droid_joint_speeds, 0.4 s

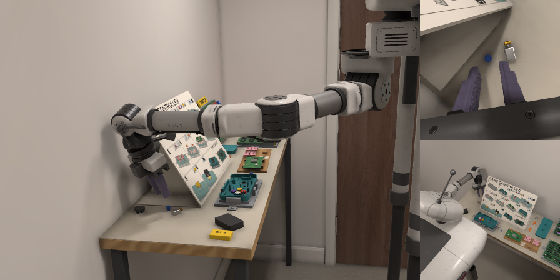R joints -61 88 90 67 73 98 117, 765 225 63, -20 -29 -94, -82 57 -1, 26. Torso joints 672. Base. Camera 328 1249 483, 27 -93 -25, -96 -26 -6

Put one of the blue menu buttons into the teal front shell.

[0.02, 0.00, 0.00, -0.03, 0.00, 0.01, 0.01, 0.76, 0.000, 0.000, 0.000, 0.000]
